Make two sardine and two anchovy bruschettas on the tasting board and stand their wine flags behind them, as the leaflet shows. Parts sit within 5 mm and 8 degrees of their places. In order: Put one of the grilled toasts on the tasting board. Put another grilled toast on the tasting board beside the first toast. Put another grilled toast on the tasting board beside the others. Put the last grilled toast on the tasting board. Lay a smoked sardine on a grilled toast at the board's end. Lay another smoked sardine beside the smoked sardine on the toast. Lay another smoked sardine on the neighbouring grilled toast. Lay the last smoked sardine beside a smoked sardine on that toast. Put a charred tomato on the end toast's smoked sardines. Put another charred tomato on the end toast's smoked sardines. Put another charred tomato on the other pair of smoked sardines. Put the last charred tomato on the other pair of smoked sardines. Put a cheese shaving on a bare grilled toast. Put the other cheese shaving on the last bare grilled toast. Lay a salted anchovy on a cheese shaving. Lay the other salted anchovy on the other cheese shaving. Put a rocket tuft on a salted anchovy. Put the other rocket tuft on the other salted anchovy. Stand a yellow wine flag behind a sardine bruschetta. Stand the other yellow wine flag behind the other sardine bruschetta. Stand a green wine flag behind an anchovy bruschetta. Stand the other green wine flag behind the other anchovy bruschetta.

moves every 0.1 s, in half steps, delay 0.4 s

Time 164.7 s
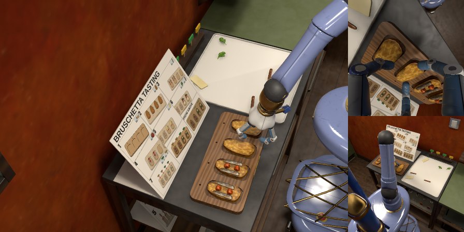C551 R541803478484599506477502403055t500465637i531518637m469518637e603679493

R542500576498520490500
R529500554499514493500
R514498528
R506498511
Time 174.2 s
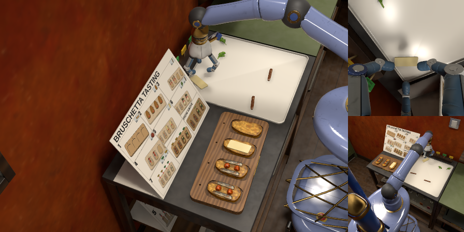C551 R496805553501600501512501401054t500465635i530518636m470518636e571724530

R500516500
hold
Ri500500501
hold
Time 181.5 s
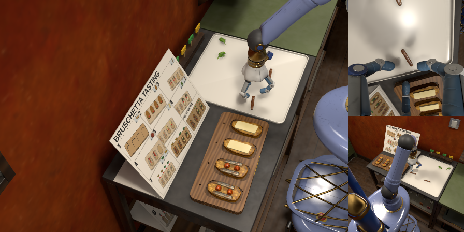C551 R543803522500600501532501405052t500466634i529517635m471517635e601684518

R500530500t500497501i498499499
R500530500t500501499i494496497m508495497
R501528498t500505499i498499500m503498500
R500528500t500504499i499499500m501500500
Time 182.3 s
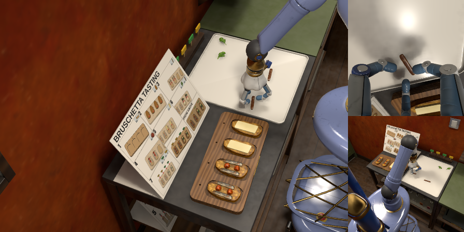C551 R543816521500600501532501405032t500474632i519511632m480511632e594690521

hold
Rm499500501
Rt500500501i501501501
Rt500503501i498499501m501499501
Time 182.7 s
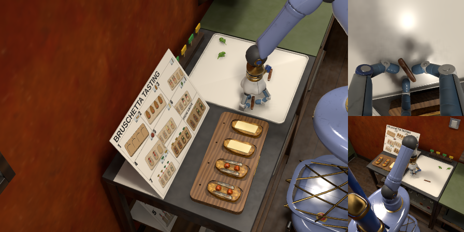C551 R543821522500600501532501405029t500477632i518510632m481511632e591692521

R500502500t500505500i493496500m504498500
Rt500505500i496498500
Rt500504500i496498500m504498500
Rt500503500i496498500m504498500
Rt500503500m504498500
Rt500504500i501500500
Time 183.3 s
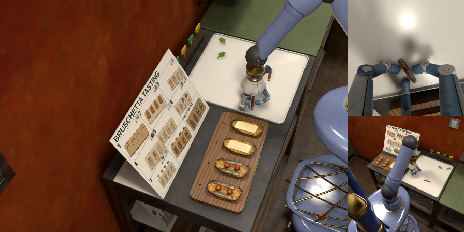C551 R543821522500600501532501405022t500481632i516509632m483510632e591692521

Rt500500499i498499499m502499499
Rt500501498i495497497m504498497
R500496500t500502497i493496495m506497495
R500488500t500503498i493496496m505497496
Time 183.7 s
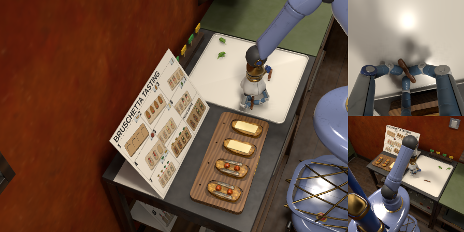C551 R543821522500600501532501405015t500486632i514508632m487507632e591692521

R500480500t500504498i493496496m505498497
R500476500m505499498
R500474500
R500476500
R500484500
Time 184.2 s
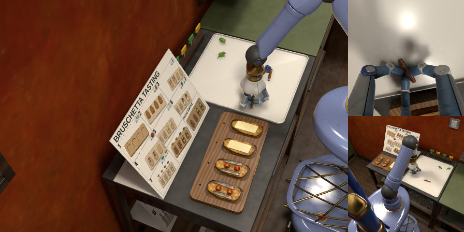C551 R543819521500600501532501405012t500486631i513507631m488504630e593691521

hold
hold
hold
R500480496500502500500
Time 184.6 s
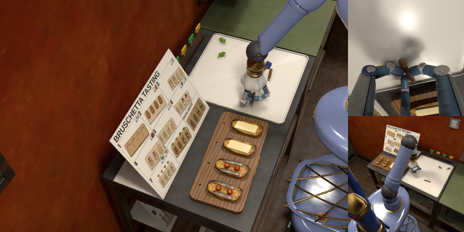C551 R543814521500600501532501405011t500486631i513507632m489504630e596689520

R497460486500510500500
R488448462500532500500
R479450437498554499500
R474462417498572499500
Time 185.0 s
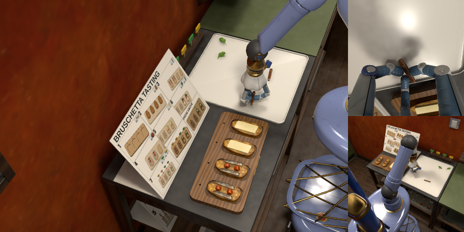C551 R543813521500600501531501405011t500486631i513507632m489504630e596688520

R474478408500584500500
R472490408500588500500
R472496408498590499500
R472500408497592501500
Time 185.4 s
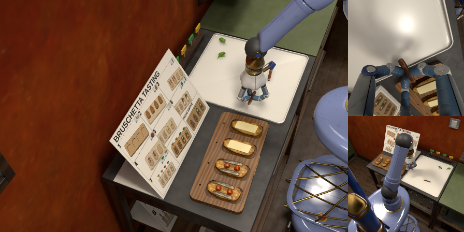C551 R539803509500600501496501400011t500486631i513507632m489504630e598684510

R472502408499590502500
R471506403500588500500
R471512403500582500500
R474526413499564502500
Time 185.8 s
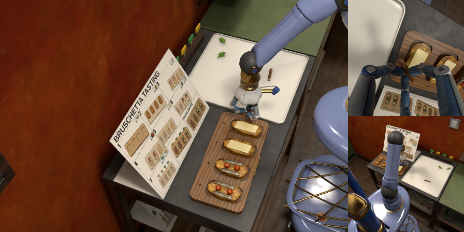C551 R533801490500600501436501423011t500486631i513507632m489504630e593684498

R479536430497544501500
R489540460497522501500
R495534487
R500520500499500502500
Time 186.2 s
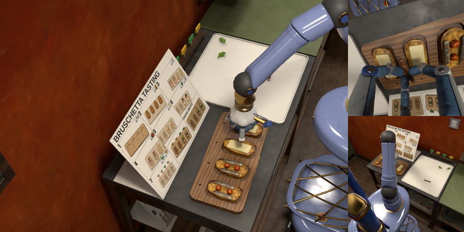C551 R527804470500600502405501470011t500487631i513507632m489504631e587689485

hold
R502502501
hold
hold
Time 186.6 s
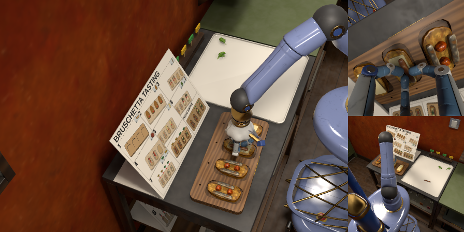C551 R525811465500600501402500480011t500487631i513507632m489504631e582693482

hold
hold
Rt500502499i494496497m504501498
R499502502t500499500i498499499m500503500
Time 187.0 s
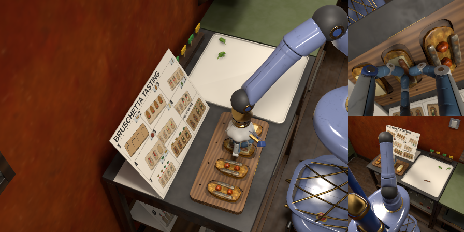C551 R525812465500600501402500480011t500486631i513507632m489504630e582693482

Rt500495501i503502500m495505501
R500498500t500494502i505503501m494506502
R500488500t500494502m494506503
R501476503t500497501
R510462524500502500500t500499500m499501500
R521454548500506500500
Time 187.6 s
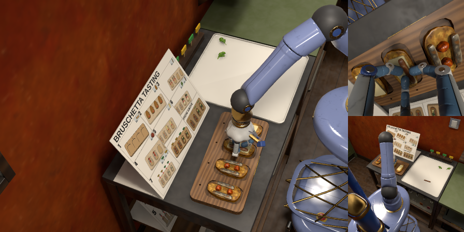C551 R525811465500600501402500480021t500481632i516509632m485508632e582693482

R534462584500510500500
R546478613501514498500
R552492628501520498500
R557498633501522498500
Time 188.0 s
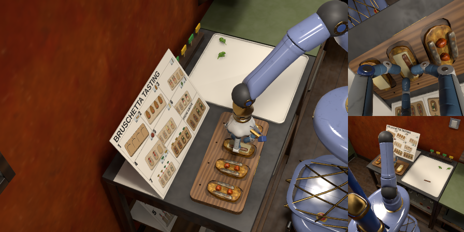C551 R528804472499600500402499482025t500480633i518510633m483510632e587688485

R557502633500524500500
R557502633501524498500
R555502632501524498500
R554502634503524499500
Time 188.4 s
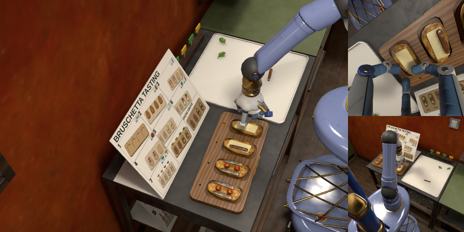C551 R538802495500600500400500494025t500480633i518510633m483510632e596682495

R555502632503524499500
R555502632501522498500
R552502624501518498500
R546502613502516501500
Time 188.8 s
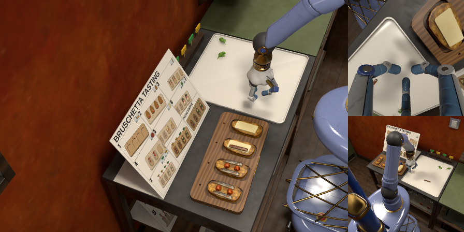C551 R550802523500600500401500512025t500480633i518510633m483510632e602680504

R536500585502512501500
R523500558
R514500530503504499500
hold
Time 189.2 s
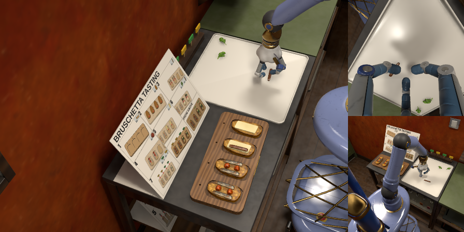C551 R561803549500600500403500526025t500480633i518510633m483510632e605681514

hold
hold
hold
R500500500
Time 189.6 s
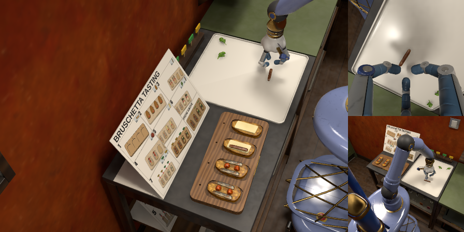C551 R565803557500600501404500529025t500480633i518510633m483510632e606682517

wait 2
R498522499t500497500i502501500m497501500
R498548499
R497570501t500498500i502501500
R500574500
R500558500500500500500
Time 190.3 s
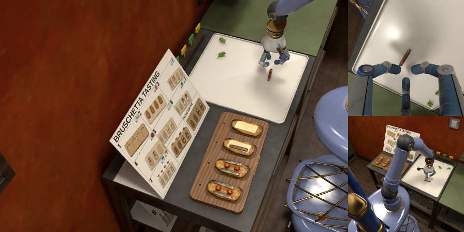C551 R565803557500600501404500529025t500480633i518510633m483510632e605682518

R500536500
R500516500
hold
hold
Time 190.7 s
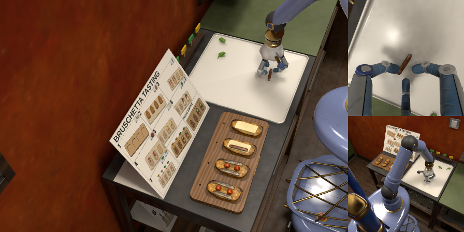C551 R564818557501600501404501529030t500477633i520511633m480511632e598689524

R500502500t500505500i496497500m505498500
Ri492495500m509495500
Rt500505500i496498500m504498500
Rt500503501i496498501m504498501
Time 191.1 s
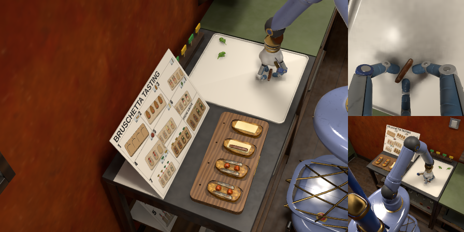C551 R564821557501600501404500529030t500477632i519511632m480511632e597690525

Rt500503501i497499501m502499501
Rt500498500i500500501m500500501
Rt500500499i499499498m502499498
Rt500502498i496497497m504497497
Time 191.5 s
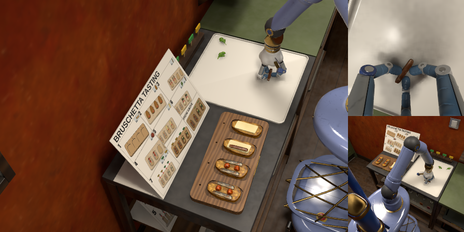C551 R564821557501600501404500529017t500483632i514508632m486508632e597690525

R500498500t500504498i494497496m506496496
R500492500m505497497
R500484500t500505498i496497497m505497497
R500478500i497497498
R500474500t500505498
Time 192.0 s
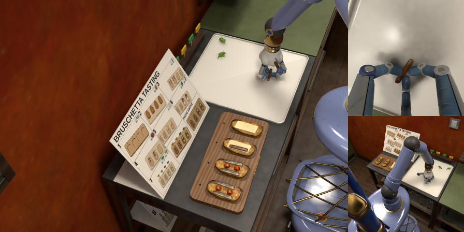C551 R564821557501600501404500529011t500484631i510506630m490506631e597690525

R500474500
R500480500i497496498
R500490500
hold
